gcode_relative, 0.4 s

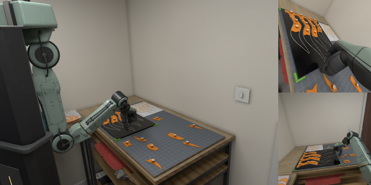R 449 -169 75, 3 1 -100, 100 8 4, 14, tips 19 33 149, 21 80 150, 8 52 89, -13 48 80. Base. Camera -531 -688 628, 88 38 -29, 38 -92 -7

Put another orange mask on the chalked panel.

G91 G1 X-51.6 Y-104.0 Z-0.8 A0.0 B0.3 C-25.4 S13.9
